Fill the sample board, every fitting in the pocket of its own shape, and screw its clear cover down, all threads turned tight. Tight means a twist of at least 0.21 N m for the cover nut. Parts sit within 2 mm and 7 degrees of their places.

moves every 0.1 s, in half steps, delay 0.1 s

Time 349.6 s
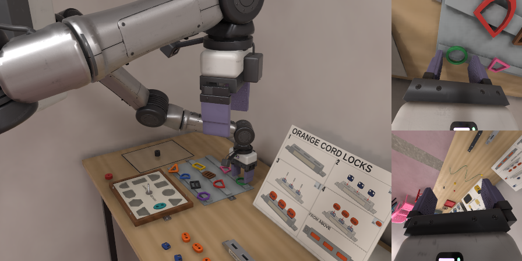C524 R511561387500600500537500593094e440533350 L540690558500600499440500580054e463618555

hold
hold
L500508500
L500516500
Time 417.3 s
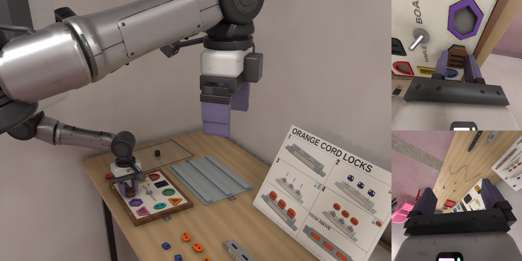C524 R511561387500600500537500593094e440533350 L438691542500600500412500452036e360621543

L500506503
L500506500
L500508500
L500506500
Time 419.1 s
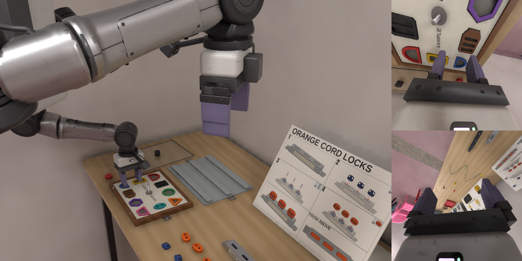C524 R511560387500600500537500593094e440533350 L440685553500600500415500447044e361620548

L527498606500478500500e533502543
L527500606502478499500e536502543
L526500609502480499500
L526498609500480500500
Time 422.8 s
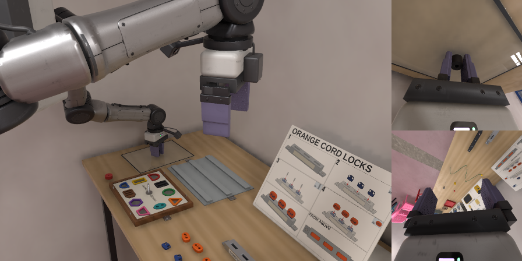C524 R511561387500600500537500593094e440533350 L457695620500600500447500415022e395621574

L501464502
L500454500
L501446494500504500500
L499442474500516500500
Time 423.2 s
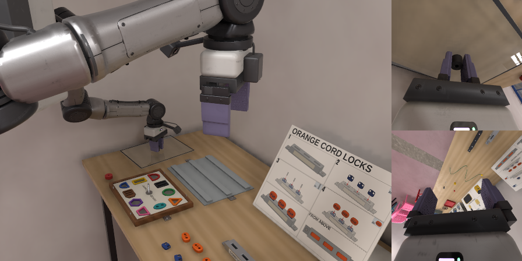C524 R511561387500600500537500593094e440533350 L457688620500600500448500415022e392620575

L500444451500530500500e459480507
L499462430500542500500
L500482417498550501500
L498496408498554501500
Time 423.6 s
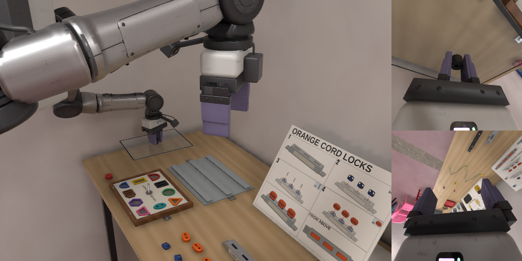C524 R511561388500600500537500593094e440533350 L457677611500600501432501427022e384616576

L498500408498556501500
L498502408497554500500
L498502408499554498500e482488503
L498500408500556500500
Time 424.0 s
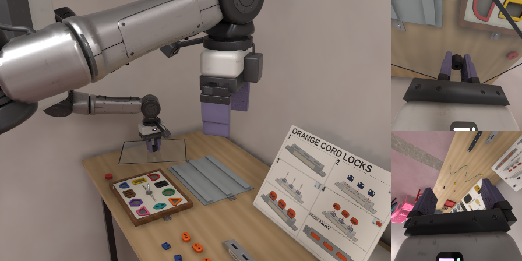C524 R511561387500600500537500593094e440533350 L457676591500600500408500460022e378615575

L499500410500556500500
L499500410498554501500
L499500410498554501500
L499498410500554500500
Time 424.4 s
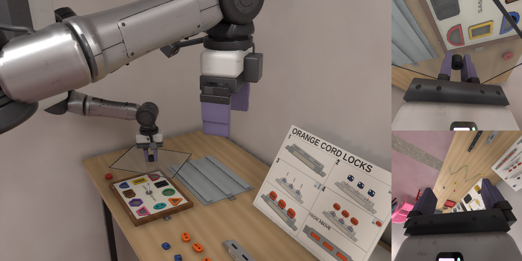C524 R511561387500600500537500593094e440533350 L456677571500600501400500500022e377613576

L501500411500554500500
L499502412498552501500e526502513
L499502420498548501500e531504512
L500506438498538501500
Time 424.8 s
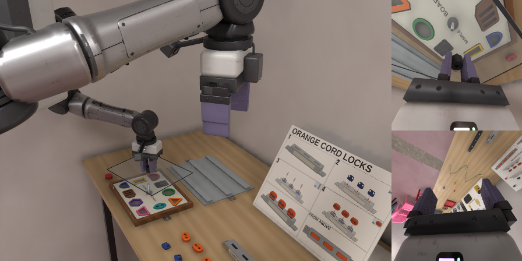C524 R511560387500600500537500593094e440533350 L456677552500600501408500540022e381613578

L500512458499526498500
L499512478499512498500
L500508493
L500504500
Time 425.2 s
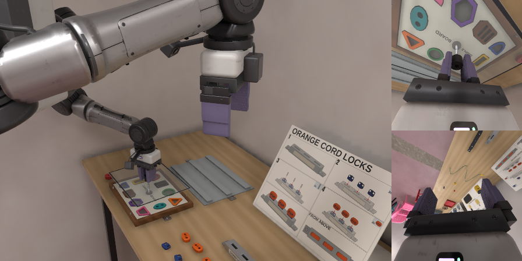C524 R511561387500600500537500593094e440533350 L456679542500600500418500558022e385614578

L501504502
hold
L500500500
hold
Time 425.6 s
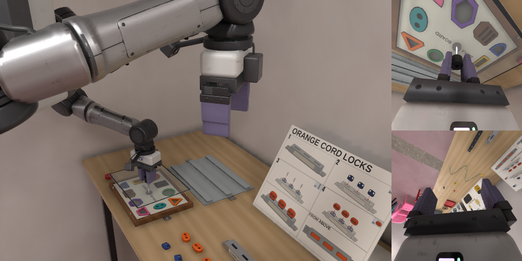C524 R511561387500600500537500593094e440533350 L456680542500600500418500558022e385615578

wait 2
L500502500500506500500
L500504503501510502500
L500506503501508502500
L501508502
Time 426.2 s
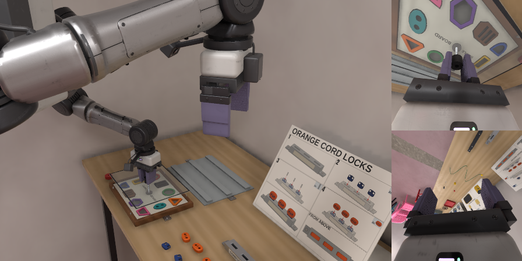C524 R511561387500600500537500593094e440533350 L456681542500600500420500561022e386614579

L502510499
L500512500
L500516500
L500520500
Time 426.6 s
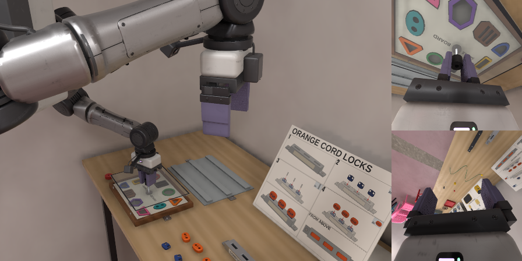C524 R511561387500600500537500593094e440533350 L456683542499600501421499562022e386615578

L500520500
L500518500
L500514500
L500512500
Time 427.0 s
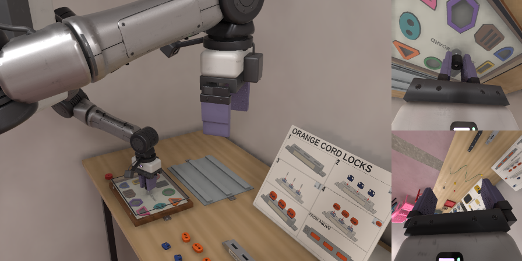C524 R511561387500600500537500593094e440533350 L456687542499600501421499562022e386616577

L500508500
L500506500
L500506500
L500504500
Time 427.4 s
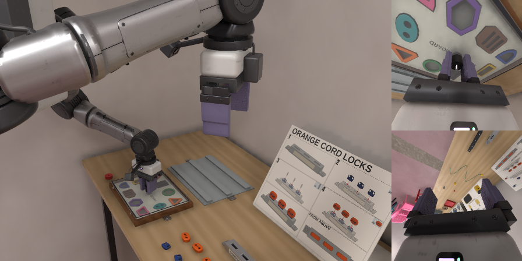C524 R511561387500600500537500593094e440533350 L456690542500600501421499562022e386617576

L500502500
L500502500500500500523
hold
hold
hold
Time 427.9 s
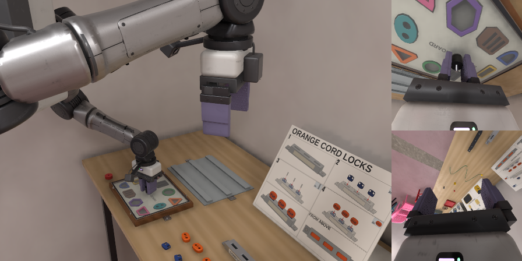C524 R511561387500600500537500593094e440533350 L456690542500600500421500562022e386617576

hold
hold
hold
hold
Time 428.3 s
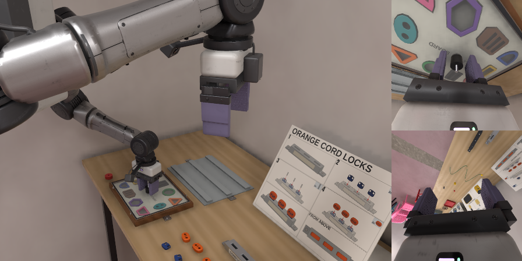C524 R511561387500600500537500593094e440533350 L456691542500600500421500562045e386617576

hold
hold
L500490500
L500478500
L500466503
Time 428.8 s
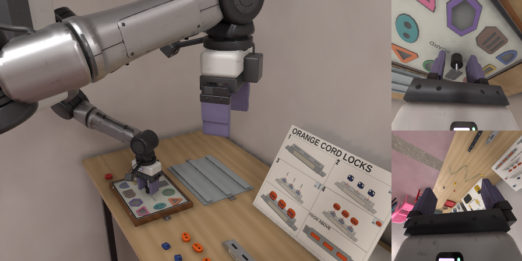C524 R511561387500600500537500593094e440533350 L456689542500600500421500562045e386617576

L496460505500498500497
L480466517500484500500
L459476532500468500500e446474499
L434490549500450500500e417468488
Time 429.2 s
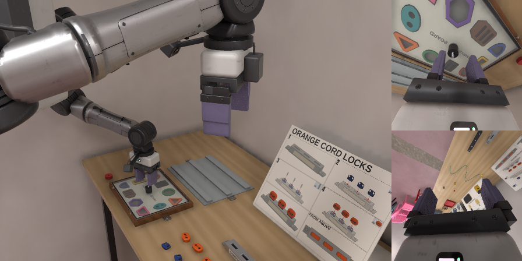C524 R511560387500600500537500593094e440533350 L453682545500600500416500555045e383614578

L421496561500438500500e400464470
L412500565500432500500e395462457
L413500567500432500500
L414500569500432500500
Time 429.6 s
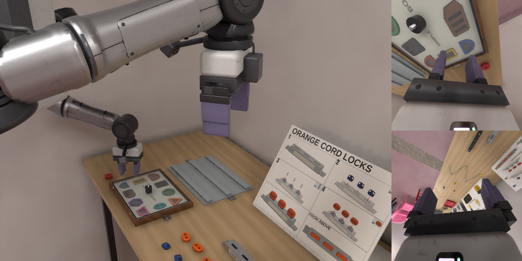C524 R511561387500600500537500593094e440533350 L436681558500600500401500512042e363607573

L415502567502432499500e422478425
L418516564503436500500e439508394
L428534554501442502500e463526396
L453546534500462500500e491526435
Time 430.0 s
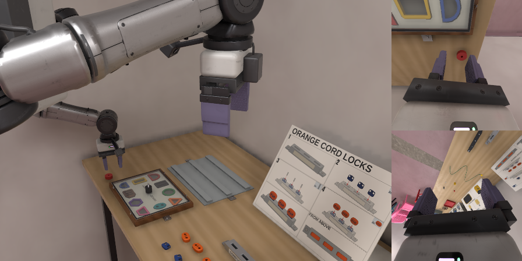C524 R511561388500600500537500593094e440533350 L418683572500600500407500464042e347603556

L480546517500484500500
L496532505
L500516500
hold
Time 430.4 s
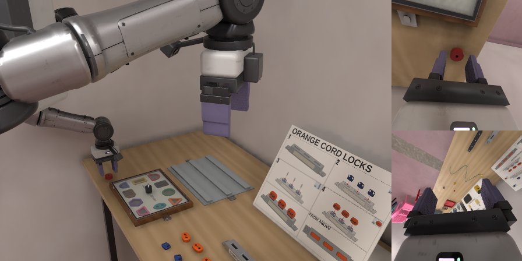C524 R511560387500600500537500593094e440533350 L414691576500600500412500452042e346607548

hold
hold
hold
L500500500500498500500
hold
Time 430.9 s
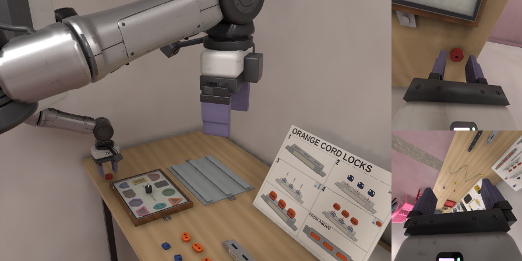C524 R511561387500600500537500593094e440533350 L413691576500600500412500453042e347607548

hold
L500510497
L502520496500498500500
L503524498502496499500
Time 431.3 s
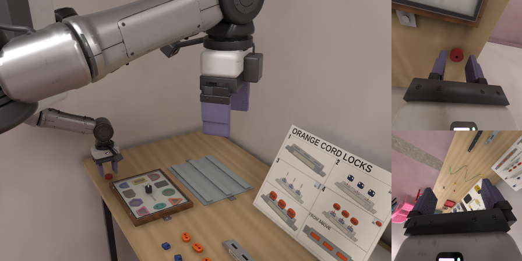C524 R511561388500600500537500593094e440533350 L413692576500600500412500452042e347608547

L500520500502496499494
L500512500
L500506500
hold
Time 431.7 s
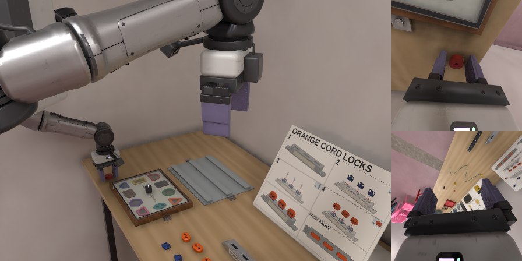C524 R511561387500600500537500593094e440533350 L414696575500600500414500450041e348610546

hold
L498500501500500500484
hold
hold
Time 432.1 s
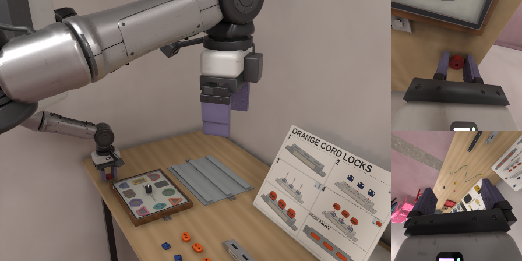C524 R511561387500600500537500593094e440533350 L414696575500600500414500450030e348610546

hold
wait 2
L500492500
L500482500
L500462500
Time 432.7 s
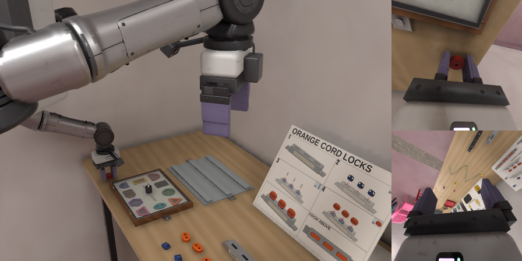C524 R511561387500600500537500593094e440533350 L414695575500600500414500450029e348610546

L503444498
L518430487500494500500
L533428474500486500500
L556450455498476501500e517528483
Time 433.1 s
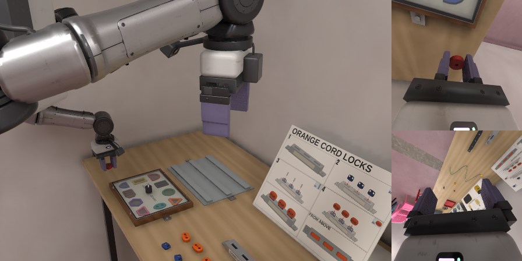C524 R511561388500600500537500593094e440533350 L416682574500600501415500447029e345606546

L574476442500468500500e542554473
L584492435500464500500
L584500435500466500500
L582502436500466500500
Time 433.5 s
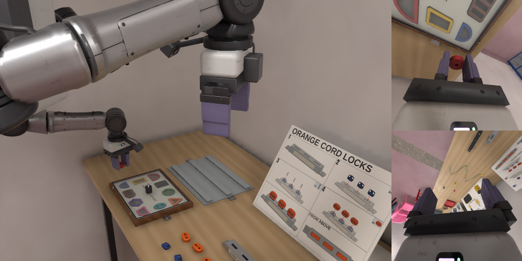C524 R511560387500600500537500593094e440533350 L431677561500600500430500429029e352616540

L581500438500466500500
L580502436500466500500e573552451
L574504442500468500500e570544453
L559510455500476500500e557532459
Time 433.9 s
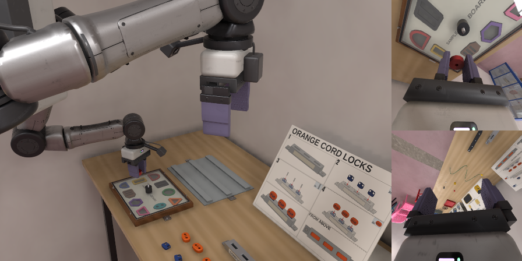C524 R511560387500600500537500593094e440533350 L449678548500600501450500413029e368629529

L540514469500484500500e540520469
L518514484500492500500e518510484
L505510494
L500508500
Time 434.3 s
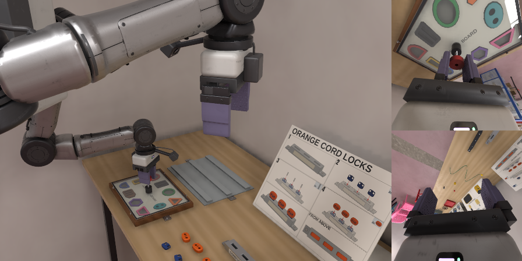C524 R511561387500600500537500593094e440533350 L456680542499600500459500409029e377634522

hold
hold
L500500500
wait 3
L501504502499498498500
L504506502
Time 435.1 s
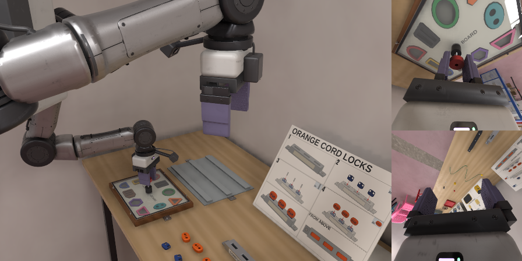C524 R511561387500600500537500593094e440533350 L456681542500600500459500409029e377634522

L503508500
L500508500
L500510500
L500510500
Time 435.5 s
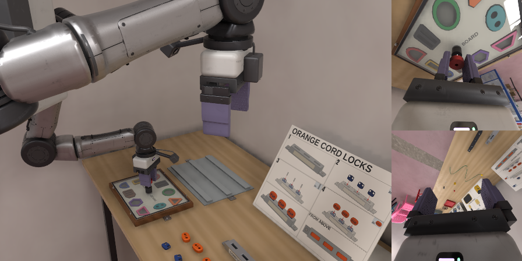C524 R511561387500600500537500593094e440533350 L456683542500600500460500408029e377634522

L500508500
L500508500500504500500
L500504500500522500500
L500502500500548500500
